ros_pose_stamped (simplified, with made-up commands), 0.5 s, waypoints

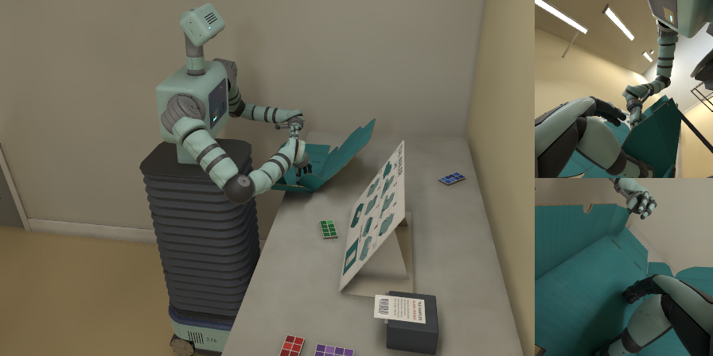R 389 -5 14, 1 2 -100, 19 98 2, 74, tips 12 -4 104, 18 83 105, 3 82 106. L 314 205 64, 11 -80 -59, -24 56 -79, 70, tips 14 2 104, 18 -80 105, 4 -81 105. Base. Camera 687 -1552 922, -24 84 -49, 97 23 -7
right_pose: {position: {x: 0.3894, y: -0.0047, z: 0.0142}, orientation: {x: 0.094, y: 0.996, z: 0.010, w: 0.004}}
right_gripper: {position: 0.0744}
right_thumb: {thumb_x: 0.0124, thumb_y: -0.0043, thumb_z: 0.1043}
right_index: {index_x: 0.0177, index_y: 0.0830, index_z: 0.1053}
right_middle: {middle_x: 0.0033, middle_y: 0.0824, middle_z: 0.1056}
left_pose: {position: {x: 0.3136, y: 0.2049, z: 0.0638}, orientation: {x: 0.131, y: -0.883, z: 0.450, w: 0.007}}
left_gripper: {position: 0.0697}
left_thumb: {thumb_x: 0.0140, thumb_y: 0.0019, thumb_z: 0.1045}
left_index: {index_x: 0.0178, index_y: -0.0802, index_z: 0.1051}
left_middle: {middle_x: 0.0036, middle_y: -0.0806, middle_z: 0.1054}
base: {forward: 0.0000, left: 0.0000, turn_left: 0.000}

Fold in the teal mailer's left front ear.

right_pose: {position: {x: 0.3900, y: -0.0058, z: 0.0056}, orientation: {x: 0.094, y: 0.996, z: -0.002, w: -0.002}}
right_gripper: {position: 0.0763}
right_thumb: {thumb_x: 0.0133, thumb_y: -0.0043, thumb_z: 0.1045}
right_index: {index_x: 0.0177, index_y: 0.0826, index_z: 0.1052}
right_middle: {middle_x: 0.0033, middle_y: 0.0874, middle_z: 0.1065}
left_pose: {position: {x: 0.3465, y: 0.1491, z: 0.0634}, orientation: {x: 0.084, y: -0.915, z: 0.393, w: 0.028}}
left_gripper: {position: 0.0445}
left_thumb: {thumb_x: 0.0128, thumb_y: -0.0132, thumb_z: 0.1045}
left_index: {index_x: 0.0178, index_y: -0.0693, index_z: 0.1059}
left_middle: {middle_x: 0.0036, middle_y: -0.0736, middle_z: 0.1044}
